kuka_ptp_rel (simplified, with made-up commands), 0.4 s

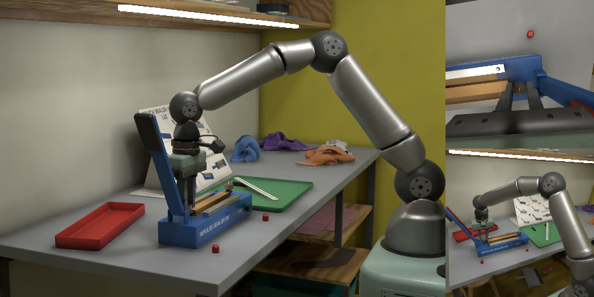R joints -10 32 27 89 -15 64 -137, 525 271 92, 0 0 -100, 5 100 0, 24. Torso joints 387. Camera -116 1472 452, 41 -90 -17, -91 -42 1

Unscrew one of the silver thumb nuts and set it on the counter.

PTP_REL {A1 0.79, A2 0.25, A3 1.21, A4 -0.03, A5 -0.86, A6 0.09, A7 -5.87}
GRIP(33.0)
